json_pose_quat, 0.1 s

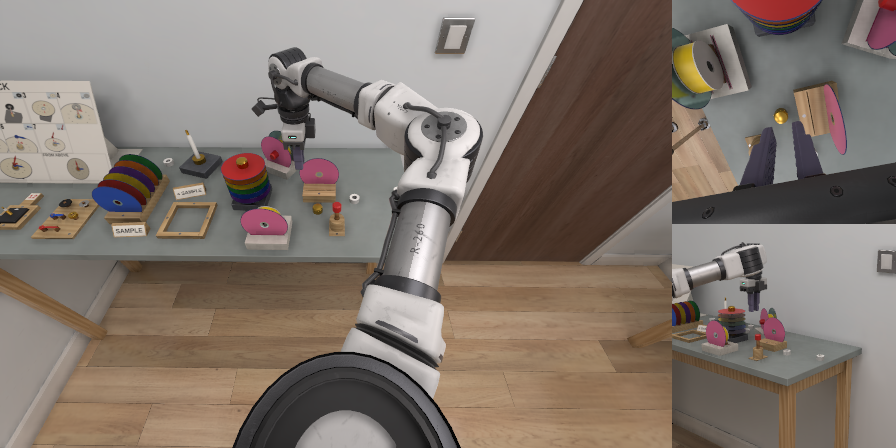R 833 151 170, 0 0 -100, 100 7 0, 19. Base. Camera 247 6 619, 65 5 -76, 8 -100 0
{"arm": {"position": [0.833, 0.151, 0.170], "rotation": [0.003, -0.683, -0.731, -0.001], "gripper": 0.019}, "base": [0.000, 0.000, 0.000]}

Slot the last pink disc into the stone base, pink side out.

{"arm": {"position": [0.881, 0.125, 0.167], "rotation": [-0.004, -0.680, -0.734, -0.001]}}
